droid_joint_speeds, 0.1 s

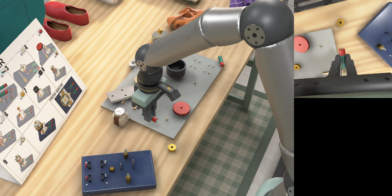R joints 17 26 7 110 -4 45 -1, 504 -93 105, -1 0 -100, 12 99 0, 13. Torso joints 514. Base. Camera 119 615 1027, 34 -60 -73, -87 -49 0

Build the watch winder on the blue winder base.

[-0.44, 0.03, -0.25, -0.03, 0.18, 0.01, 1.32, 1.00, 0.000, 0.000, 0.000, 0.00]
